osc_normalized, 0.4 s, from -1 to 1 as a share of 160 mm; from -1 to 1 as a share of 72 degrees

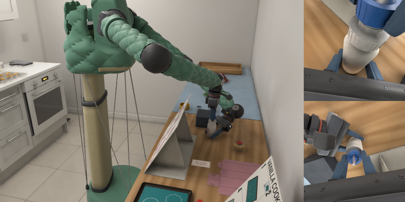R 658 -351 136, 0 0 -100, -29 -96 0, 32. L 650 -353 24, -74 -42 -52, -50 87 0, 49. Base. Camera 440 -1715 774, -9 92 -37, 100 9 -2

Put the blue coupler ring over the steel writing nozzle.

[-0.003, 0.000, -0.005, 0.004, 0.000, 0.001, 0.14, 0.000, 0.000, 0.000, 0.000, 0.000, 0.000, 0.29, 0.000, 0.000, 0.000]
